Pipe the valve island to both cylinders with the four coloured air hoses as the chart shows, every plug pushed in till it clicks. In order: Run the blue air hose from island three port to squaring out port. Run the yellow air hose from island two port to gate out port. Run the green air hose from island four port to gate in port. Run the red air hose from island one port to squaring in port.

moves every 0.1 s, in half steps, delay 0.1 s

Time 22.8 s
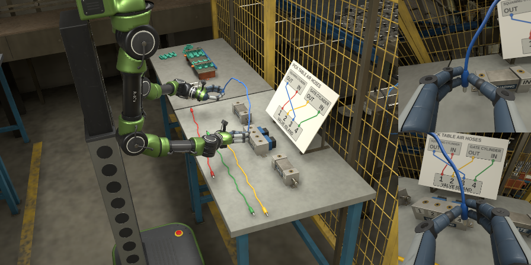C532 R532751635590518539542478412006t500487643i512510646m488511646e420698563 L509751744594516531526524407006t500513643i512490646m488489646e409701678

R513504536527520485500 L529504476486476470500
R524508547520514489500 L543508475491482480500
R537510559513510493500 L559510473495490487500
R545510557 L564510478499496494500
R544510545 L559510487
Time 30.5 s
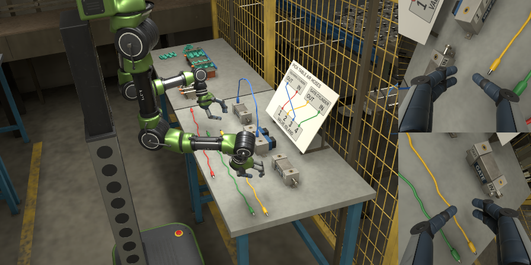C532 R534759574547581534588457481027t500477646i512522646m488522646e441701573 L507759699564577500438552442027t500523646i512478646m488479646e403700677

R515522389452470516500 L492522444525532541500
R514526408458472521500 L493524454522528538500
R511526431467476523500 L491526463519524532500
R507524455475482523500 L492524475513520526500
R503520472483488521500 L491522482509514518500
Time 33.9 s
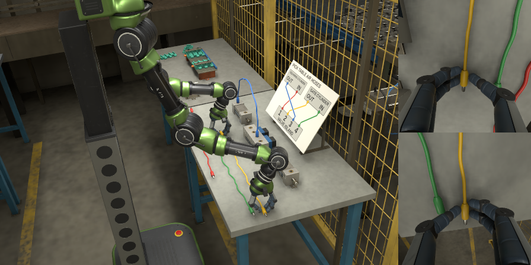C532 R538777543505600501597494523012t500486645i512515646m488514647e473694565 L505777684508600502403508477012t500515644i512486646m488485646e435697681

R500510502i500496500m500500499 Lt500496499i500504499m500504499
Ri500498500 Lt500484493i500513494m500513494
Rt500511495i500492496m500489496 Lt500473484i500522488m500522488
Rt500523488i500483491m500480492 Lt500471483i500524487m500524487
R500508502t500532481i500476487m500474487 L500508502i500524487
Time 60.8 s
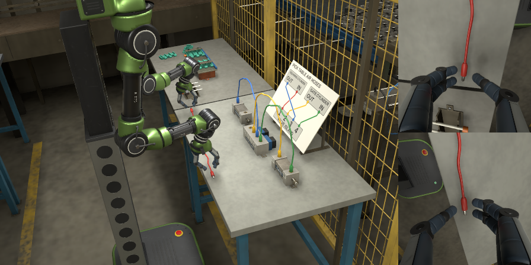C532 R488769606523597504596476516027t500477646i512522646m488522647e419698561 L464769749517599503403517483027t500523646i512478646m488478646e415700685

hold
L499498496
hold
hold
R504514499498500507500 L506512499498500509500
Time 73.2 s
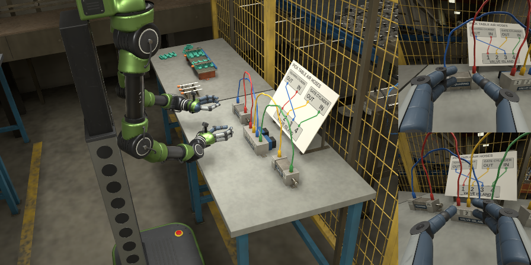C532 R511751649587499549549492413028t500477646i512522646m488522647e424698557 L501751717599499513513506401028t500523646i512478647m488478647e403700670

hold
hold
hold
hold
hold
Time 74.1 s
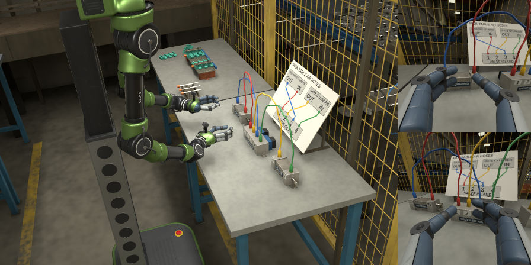C532 R511751649587499550549492413028t500477646i512522646m488522647e424698557 L501751717599499513513506401028t500523646i512478647m488478647e403700670

done
